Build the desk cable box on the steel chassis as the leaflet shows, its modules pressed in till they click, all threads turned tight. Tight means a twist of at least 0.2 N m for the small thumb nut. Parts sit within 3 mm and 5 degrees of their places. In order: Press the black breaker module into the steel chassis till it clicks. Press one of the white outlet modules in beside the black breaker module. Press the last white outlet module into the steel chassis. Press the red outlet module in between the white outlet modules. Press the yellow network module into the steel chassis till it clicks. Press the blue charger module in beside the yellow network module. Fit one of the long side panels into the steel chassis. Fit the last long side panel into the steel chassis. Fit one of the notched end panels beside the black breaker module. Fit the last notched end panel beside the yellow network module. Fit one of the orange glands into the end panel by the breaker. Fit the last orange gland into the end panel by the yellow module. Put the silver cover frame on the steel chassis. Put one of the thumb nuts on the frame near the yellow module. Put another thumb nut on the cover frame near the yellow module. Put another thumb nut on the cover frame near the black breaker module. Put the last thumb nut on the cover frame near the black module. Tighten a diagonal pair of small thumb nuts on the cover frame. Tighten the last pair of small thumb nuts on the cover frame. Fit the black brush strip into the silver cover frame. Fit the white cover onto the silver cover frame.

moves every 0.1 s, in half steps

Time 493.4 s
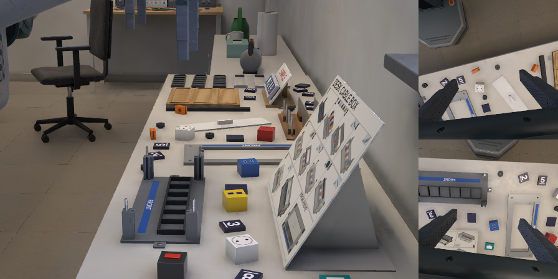C517 R485567622500600500512500599128e447513546 L444563729500600500512500599128e377511780

R497498498500500500460 L497498498
R497508476500508500460
R497526439500522500460
R496546399500536500480
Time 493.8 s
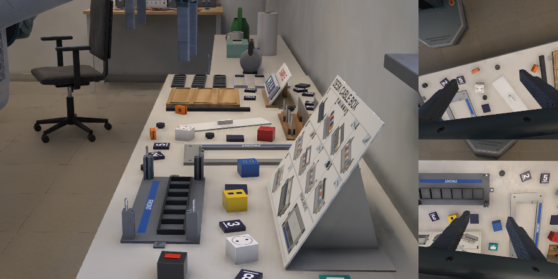C517 R485569617500600500518500598068e447514544 L444563729500600500512500599128e377511780

R495558369500546500500
R496564354500550500500
R495568349500554500500e464536371
R496570347500554500500e457536374
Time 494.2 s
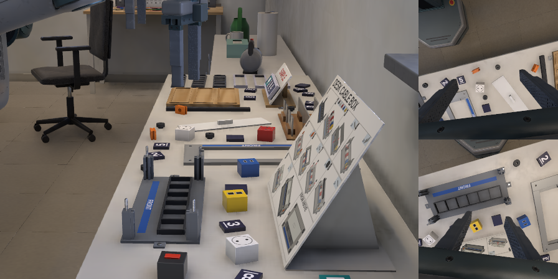C517 R485580595500600500544500590068e443519524 L444563728500600500512500599128e377511780

R494570346500556500500e451540376
R494570346500556500500e446542383
R494570346500556500500e445544392
R494570346500554500500e440544395
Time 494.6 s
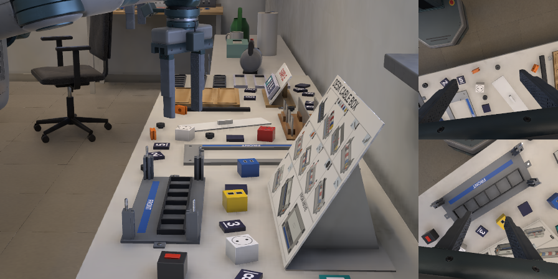C517 R484591571500600500569500572068e434525504 L444563728500600500512500599128e377511780

R494570346500554500500e438542404
R494570346500554500500
R494570346500556500500
R496570347500556500500
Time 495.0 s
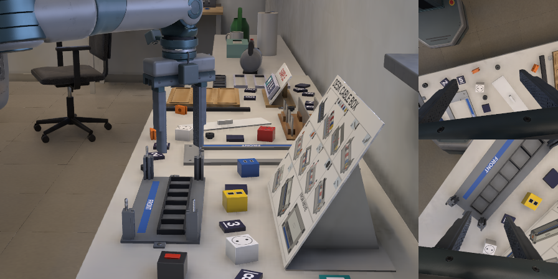C517 R484601550500600500586499552068e424532489 L444563728500600500512500599128e377511780

R494570346500556500500
R496570344500554500500
R494570346500554500500e437540443
R495568349497554500500e445536453
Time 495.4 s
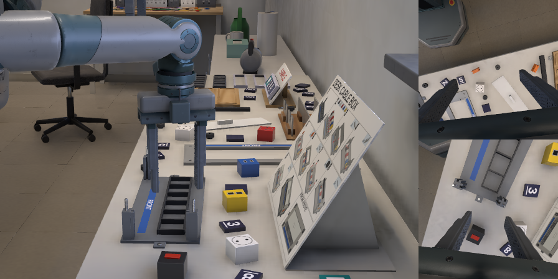C517 R484612525500600501597500523068e413540478 L444563728500600500512500599128e377511780

R496564357497552500500e449530461
R497556377498544499500e458526470
R497544404498534499500
R497528436498524499500
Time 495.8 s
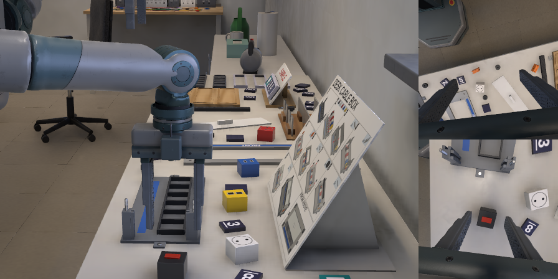C517 R483623504500600501600500496068e405544472 L444563728500600500512500599128e377511780

R496516460
hold
R499502492
hold
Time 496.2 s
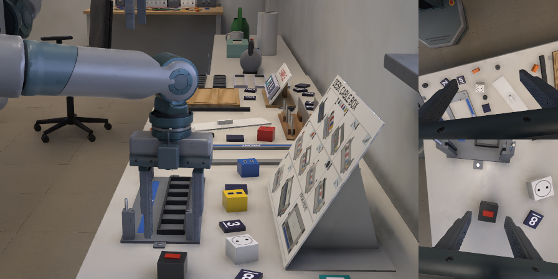C517 R483624500500600500600500492068e404545471 L444563728500600500512500599128e377511780

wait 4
R497496500
hold
hold
hold
R497502500
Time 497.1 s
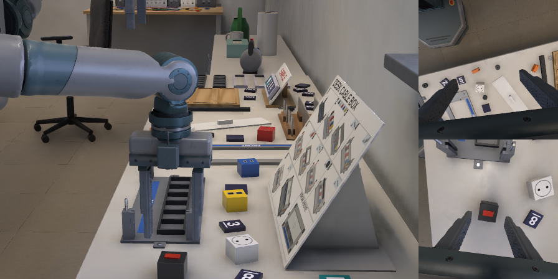C517 R483624500500600500600500492068e403545471 L444563728500600500512500599128e377511780

R497524500500502500500
R496548499503504500500
R496564499
R498566499
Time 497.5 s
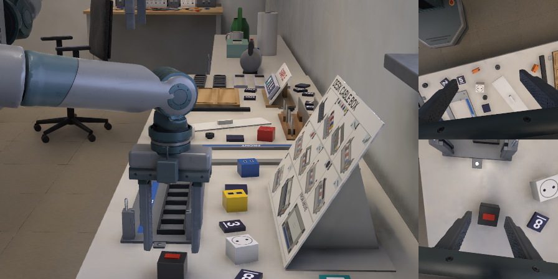C517 R483631500500600501600500490068e404548471 L444563728500600500512500599128e377511780

R498556499
R497544500
R497526500
hold
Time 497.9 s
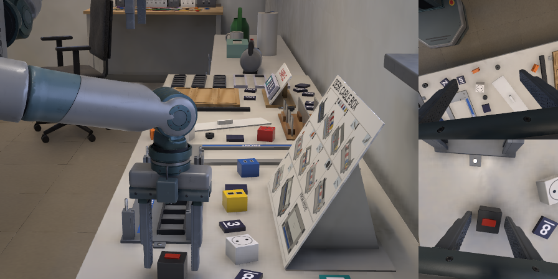C517 R483638500500600501600500490068e404551471 L444563728500600500512500599128e377511780

hold
hold
R500498500500500500460
R500498500500500500460
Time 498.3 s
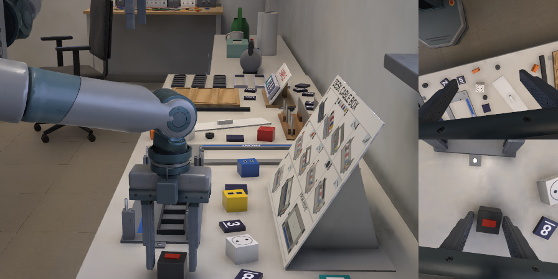C517 R483639500500600501600500490046e404552471 L444563728500600500512500599128e377511780

R500498500500500500460
R497498500500500500490
R497498500500500500490
R497498500500500500490
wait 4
R498476499
R499448502
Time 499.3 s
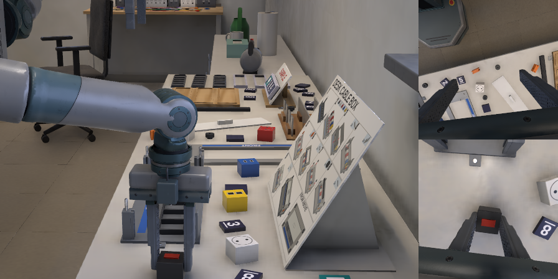C517 R483638500500600501600500490044e404552471 L444563728500600500512500599128e377511780

R498408520
R497382545500498500500e509446509
R496376581
R497386611499496502500
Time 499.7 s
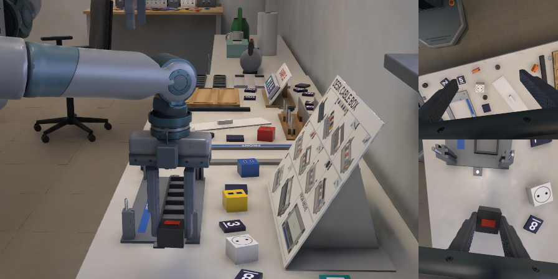C517 R483622505501600501600500491044e404545472 L443563728500600500512500599128e377511780

R496408637
R495428651500496500500
R494454663e570464560
R494476667502496501500
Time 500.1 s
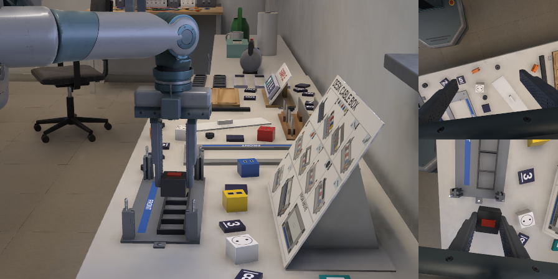C517 R483610528500600500600500493044e413538478 L444563728500600500512500599128e377511780

R494498670502496501500
R494514670
R494524670503496500500
R492528669e587504599
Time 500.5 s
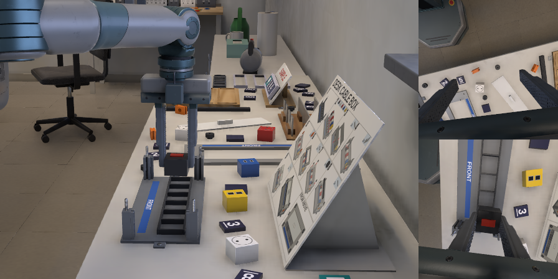C517 R482611555500600500600500494044e426536491 L444563728500600500512500599128e377511780

R494530667503496500500e583506604
R494530667e580506611
R494530667501496498500e577512619
R495532666e573516626
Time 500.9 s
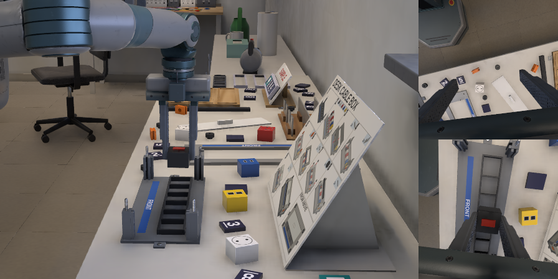C517 R482616582500600501600501496044e440537508 L444563728500600500512500599128e377511780

R494546653e565526625
R495560631503498500500
R495568590503498500500
R496564551
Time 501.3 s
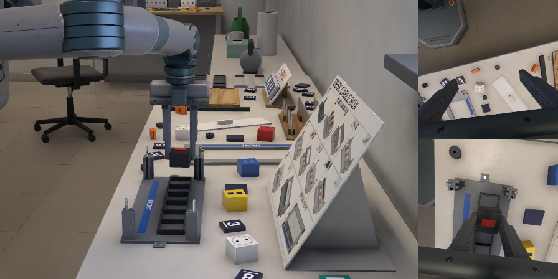C517 R481625604499600501600501497044e449541526 L444563729500600500512500599128e377511780

R498546520
R498530506
hold
hold
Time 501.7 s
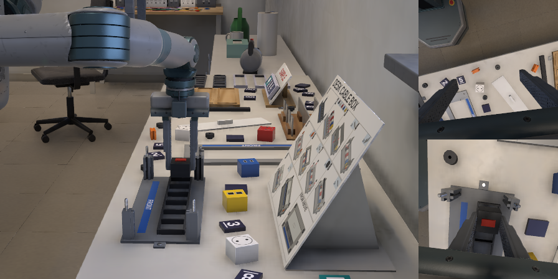C517 R481631607500600501600500498044e450545528 L444563728500600500512500599128e377511780

hold
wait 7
R498498496
hold
hold
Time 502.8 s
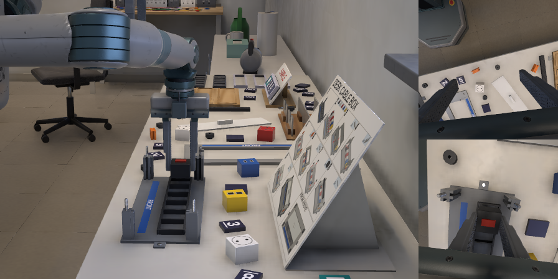C517 R481631607500600501600500498044e450546528 L444563728500600500512500599128e377511780

hold
hold
R496504499
R496510499498498499500
R494518501
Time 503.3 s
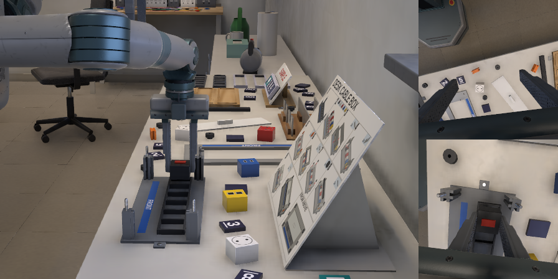C517 R481632607500600501600500498044e450546528 L444563728500600500512500599128e377511780

R497522500
R497526500
R498528499
R497526500
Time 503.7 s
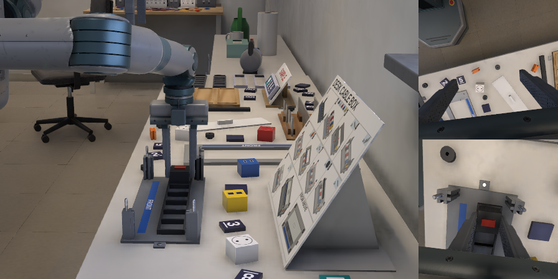C517 R481636607501600500600499499044e451548529 L443563728500600500512500599128e377511780

R497526500
hold
hold
R497504500
R497496500
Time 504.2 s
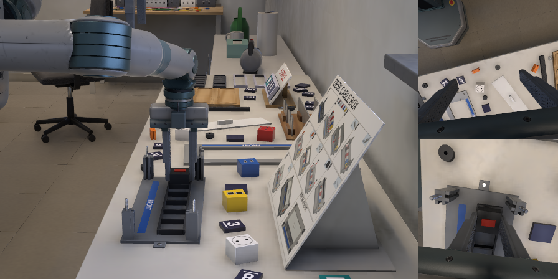C517 R481637607500600500600500499044e451549529 L443563728500600500512500599128e378511780

R497494500
hold
hold
R497494500
hold
